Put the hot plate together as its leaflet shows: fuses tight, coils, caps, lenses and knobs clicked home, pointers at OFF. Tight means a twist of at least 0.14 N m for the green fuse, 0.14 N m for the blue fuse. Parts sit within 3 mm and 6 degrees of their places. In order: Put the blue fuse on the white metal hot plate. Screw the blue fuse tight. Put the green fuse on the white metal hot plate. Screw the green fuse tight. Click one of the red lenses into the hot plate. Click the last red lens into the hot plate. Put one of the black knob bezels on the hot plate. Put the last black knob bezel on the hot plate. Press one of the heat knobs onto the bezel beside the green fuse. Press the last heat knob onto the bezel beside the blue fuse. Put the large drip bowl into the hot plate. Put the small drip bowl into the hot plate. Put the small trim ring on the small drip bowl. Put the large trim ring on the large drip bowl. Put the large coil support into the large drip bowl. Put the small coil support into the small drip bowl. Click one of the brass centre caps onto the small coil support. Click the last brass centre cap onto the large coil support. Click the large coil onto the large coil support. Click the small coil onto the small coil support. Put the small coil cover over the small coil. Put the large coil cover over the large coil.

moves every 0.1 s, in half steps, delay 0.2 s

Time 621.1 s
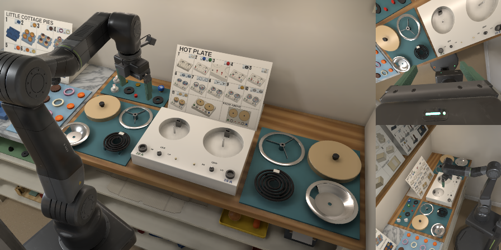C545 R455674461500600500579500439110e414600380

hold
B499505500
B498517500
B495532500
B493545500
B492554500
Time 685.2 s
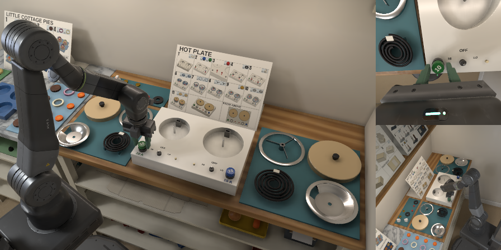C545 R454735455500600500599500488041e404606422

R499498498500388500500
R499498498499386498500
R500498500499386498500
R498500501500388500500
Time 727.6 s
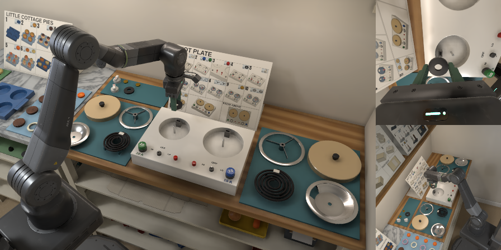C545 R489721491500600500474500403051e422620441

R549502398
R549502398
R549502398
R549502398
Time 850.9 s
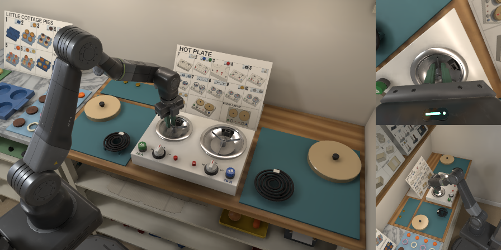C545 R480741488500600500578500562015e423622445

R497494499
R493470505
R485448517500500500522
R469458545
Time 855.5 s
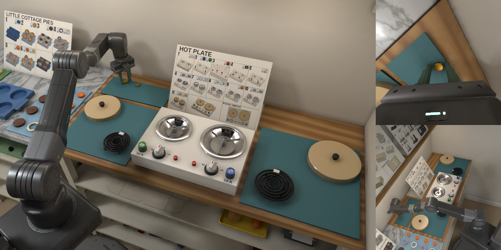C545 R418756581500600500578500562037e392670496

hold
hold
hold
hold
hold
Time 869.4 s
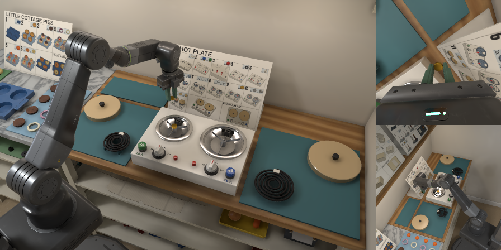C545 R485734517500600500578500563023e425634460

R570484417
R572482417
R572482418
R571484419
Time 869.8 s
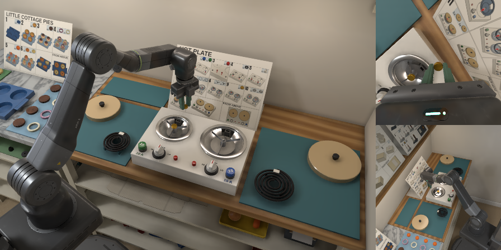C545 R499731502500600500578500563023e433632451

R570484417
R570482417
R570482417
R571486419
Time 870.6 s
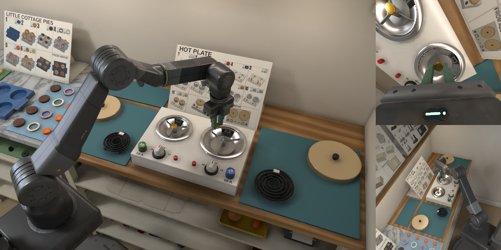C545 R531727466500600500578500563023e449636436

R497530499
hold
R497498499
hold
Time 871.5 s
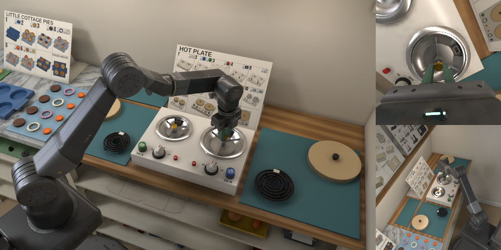C545 R533734463500600500578500563023e452639436

hold
hold
hold
R498508501
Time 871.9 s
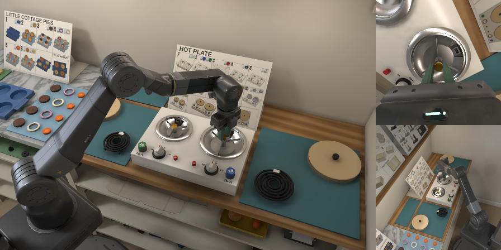C545 R533734464500600500578500563023e452638436

R498516501
R498516501
R497512499
R497512499
R497516499
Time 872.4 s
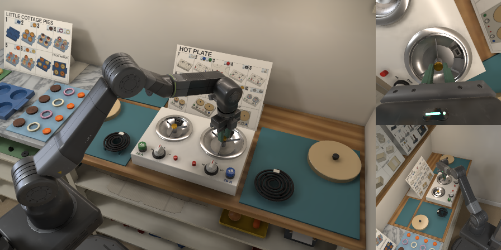C545 R533737464500600500578500563023e453640437

R498514501
hold
hold
R496506502
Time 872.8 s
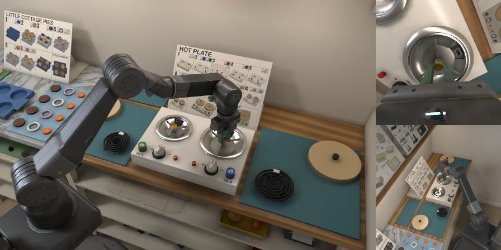C545 R533738464500600500578500562023e453640437

R498500501500500500515
R498500501500500500510
hold
hold
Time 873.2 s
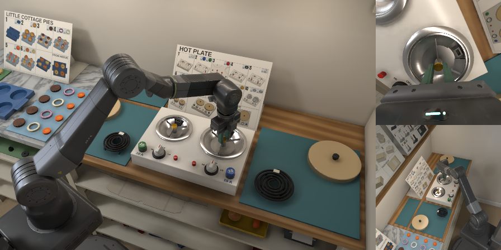C545 R533738464500600499578500562023e453640437

R497498499
hold
hold
hold
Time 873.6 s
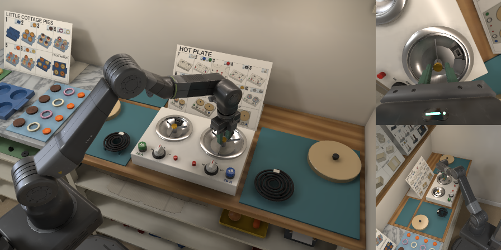C545 R533739464500600500578500562033e453640437

R507478491500502500500
R518460475500508500540
R535468453502528499500
R550492436502548499500
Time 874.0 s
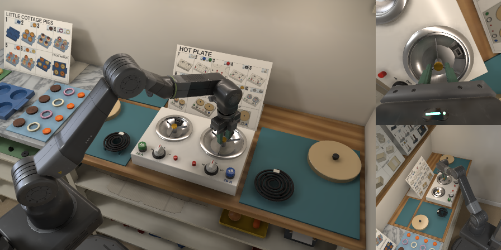C545 R534736463500600500579500562033e453639435

R558506426500558500500
R558506426500562500500
R557506427500562500500
R557506427500562500500
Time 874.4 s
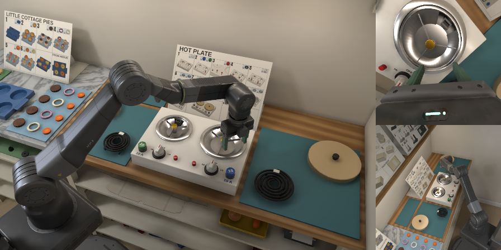C545 R545734449500600500595500531073e461645429

R559508428500562500500
R557512429500560500500
R551526434499546498500
R544538443499532498500
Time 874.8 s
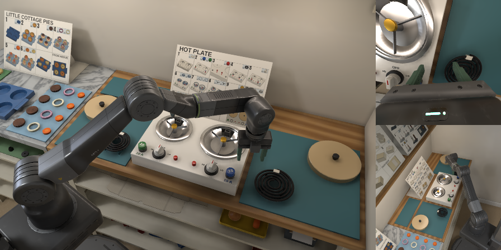C545 R560736432499600501598501479073e470655422

R526546468500516500500
R508544488
R498524501499500498500
hold
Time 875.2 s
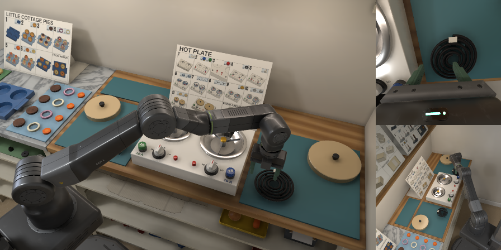C545 R566746424499600501594501465073e476665419

hold
hold
R497506499
R497514499
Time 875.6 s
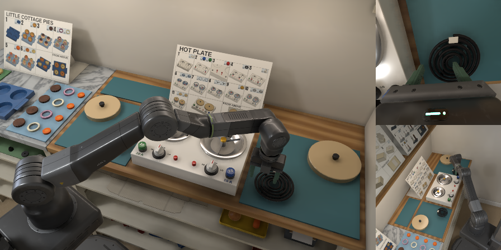C545 R566747424500600500594500465073e476665419

R497516499
R497512499
hold
hold
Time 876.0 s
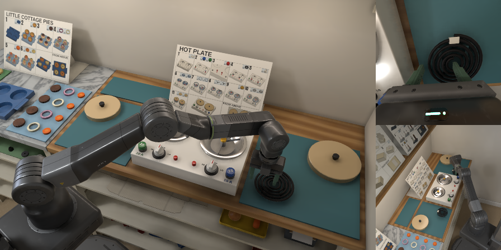C545 R566750424500600500594500465073e477666419

R496498502500500500460
R496498502500500500460
R498498501500498500460
hold
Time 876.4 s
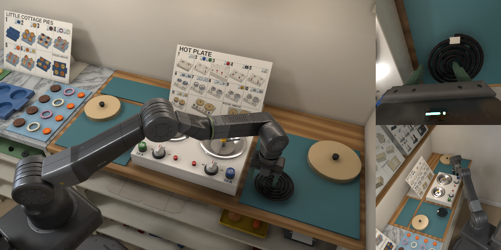C545 R566750424500600500594500465073e477666419

R497498499500500500460
R497496499500500500490
R497498499500500500490
R496498500500500500490
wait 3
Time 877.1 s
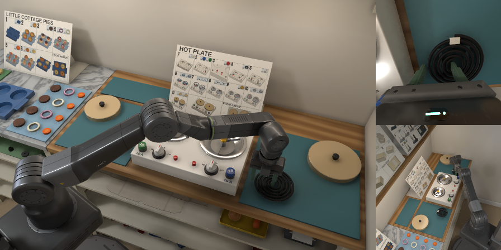C545 R566750424500600500594500466063e477666419

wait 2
R497480499
R497462499
R497444499
R498440501
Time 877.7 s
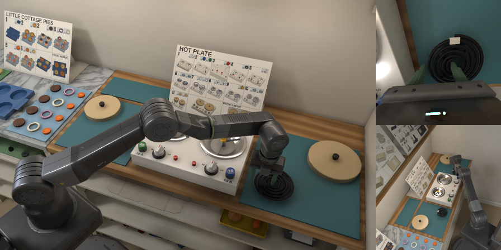C545 R566746424499600500594501466063e476665419

R498458501
hold
R497496499
hold
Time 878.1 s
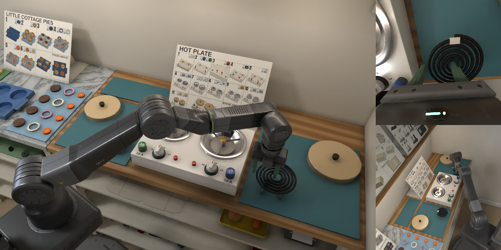C545 R566739424499600500594501466063e475663418

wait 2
R483472516
R464450534499502498500
R443446556
R430462566
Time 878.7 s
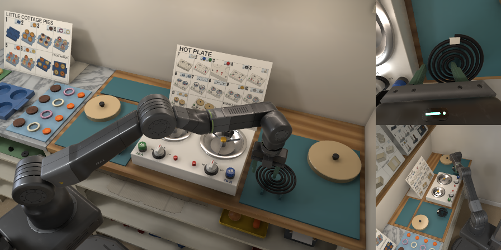C545 R563735428500600500594500465063e472657420

R425470574
R425472574
R425474574
R425474574
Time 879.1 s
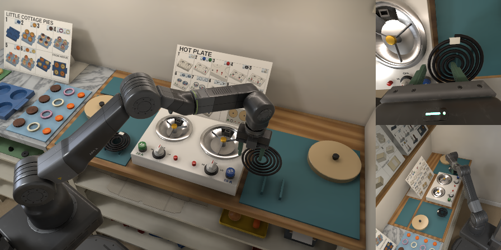C545 R550729441500600500594500465063e460643426

R423474575
R422476573500502500500
R426490572
R434506566
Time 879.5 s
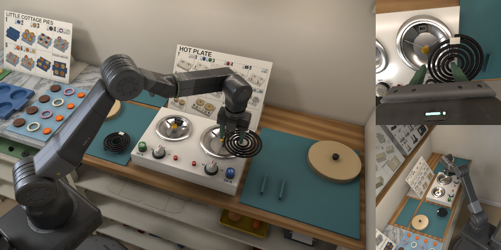C545 R534724457500600500594500465063e449633432

R457528542
R482540514
R497530499
hold
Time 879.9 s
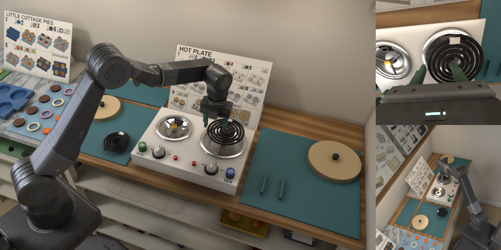C545 R523729468500600500593500464063e444632437

hold
hold
R497504499
R497512499
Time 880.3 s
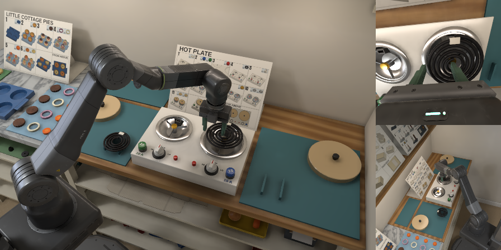C545 R523730468500600500593500464063e445632437

R497522499
R497526499
R497520499
R498508501
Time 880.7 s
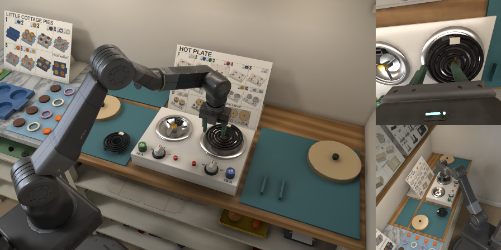C545 R523734468500600500593500464063e446634438

hold
R497498499
hold
R497496499
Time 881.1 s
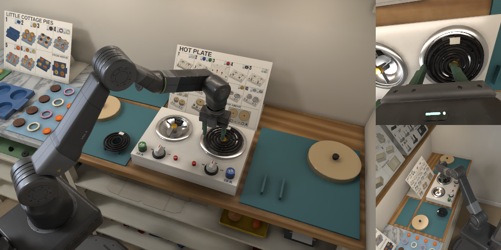C545 R523737468500600500593500464063e447634438

hold
hold
R498496501502500499514
R497496499502500499508
R497496499
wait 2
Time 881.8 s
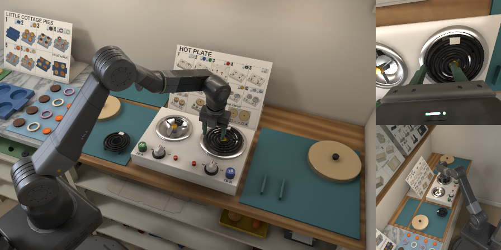C545 R523736468499600501593501464063e446634438

hold
hold
hold
R515484511
R533472523500500500460
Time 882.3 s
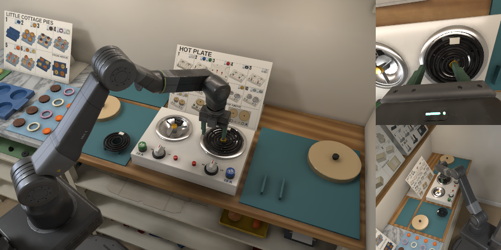C545 R523736468500600501593500464071e446634438

R551478535500500500460
R558494541500500500460
R549512536
R531522524499500498460
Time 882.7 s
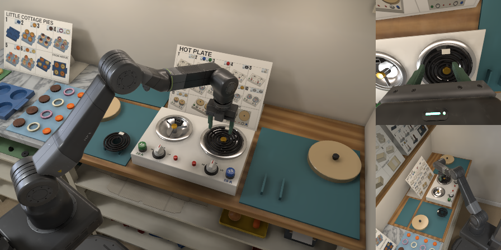C545 R533733475499600500593501464050e452643442

R515518509499500498470
R503508501
R497504499
R496504500
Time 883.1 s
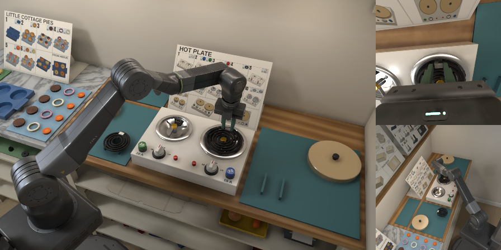C545 R538736478500600500593500464004e456649444

R498506501
R497506499
hold
hold
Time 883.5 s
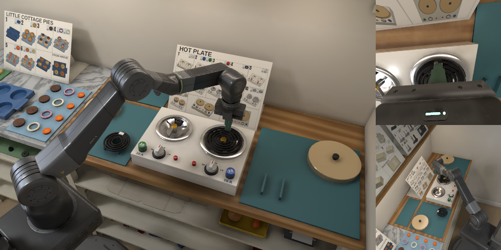C545 R538737478500600500593500464000e456649444

R479490487
R461476473
R445474460
R435486453
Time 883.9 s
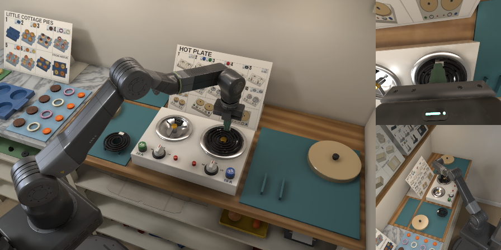C545 R533734474500600500593500464000e453644442

R432496450
R435500451
R447508461
R462514475
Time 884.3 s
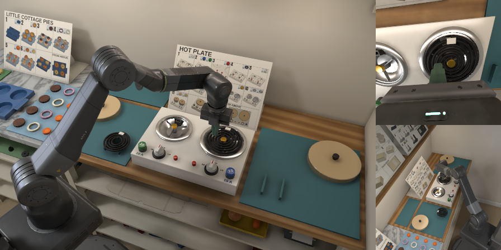C545 R520734464500600500593500464000e444631436

R479516487
R491512495
R497508499
hold
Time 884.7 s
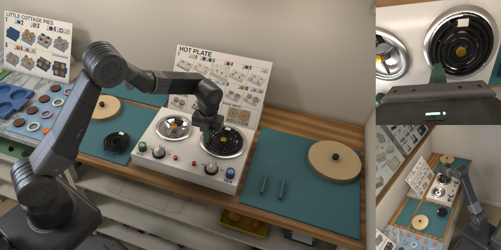C545 R516737461500600500593500464000e442629434

hold
R490472502
R476446504500500500540
R442444506500500500540
R412468512500500500540
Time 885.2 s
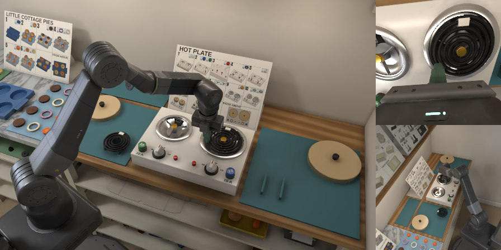C545 R515733462500600500593500464000e439626433

R397488516500500500540
R394502515500500500539
R394508515
R394510515
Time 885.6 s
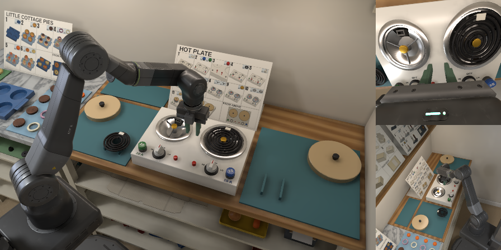C545 R494728465500600500593500464058e425617431

R394510515500498500500
R394510515
R394510515
R395510513
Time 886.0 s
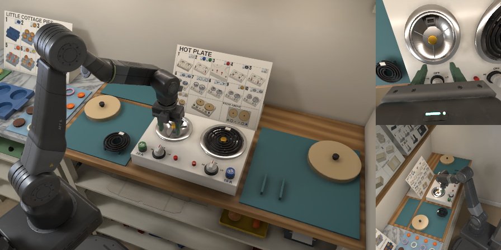C545 R472730469501600500593499464058e413611430

R395510513
R394510515
R394510515501498502500
R396510515
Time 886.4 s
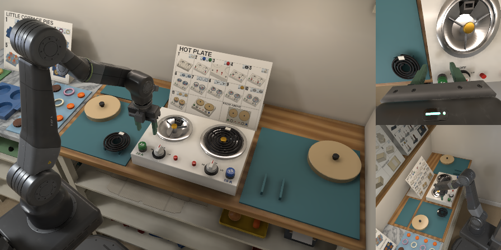C545 R449733472501600500593499464058e401607429

R396510515
R398512514
R404526513
R417540513
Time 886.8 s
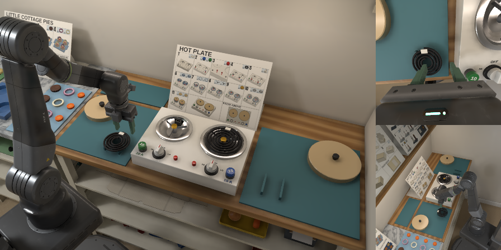C545 R430735475501600500594499465058e392605427

R449550508
R481548501
R497530499
R502510499
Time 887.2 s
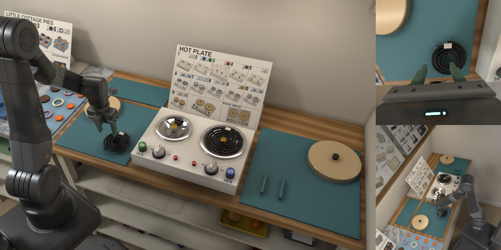C545 R415745477501600500594499465058e389608435

hold
hold
hold
hold
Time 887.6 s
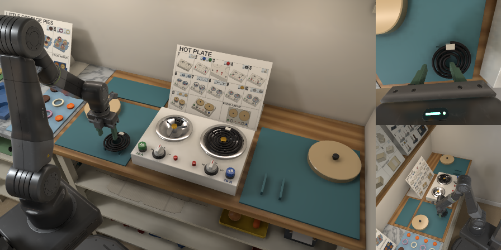C545 R416746477500600500594500465058e389608436

hold
R502500499
hold
R501500497
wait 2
R500508500500502500500
R499518498
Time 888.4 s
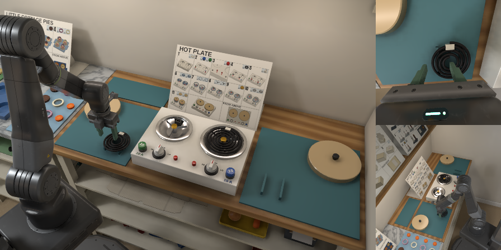C545 R416747477500600500594500465058e390609437

R499520498500502500500
R500514500
hold
R501502497
